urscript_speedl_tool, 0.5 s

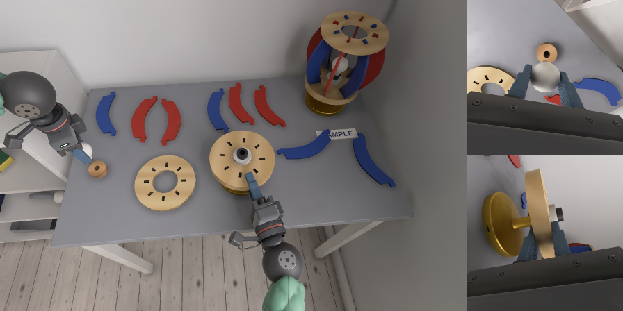R 41 610 285, -32 0 95, 0 -100 0, 22. L -388 584 354, 0 100 1, -50 0 87, 44. Base. Camera 697, 0 86 51, 100 0 0

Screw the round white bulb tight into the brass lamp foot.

speedl(in_tool([0.000, 0.000, 0.000, 0.00, 0.00, 0.00]), a=5) # right
rq_move(255) # right
speedl(in_tool([-0.128, -0.080, -0.150, 0.00, 0.01, -0.67]), a=5) # left
rq_move(163) # left
set_base([0.000, 0.000, 0.000])
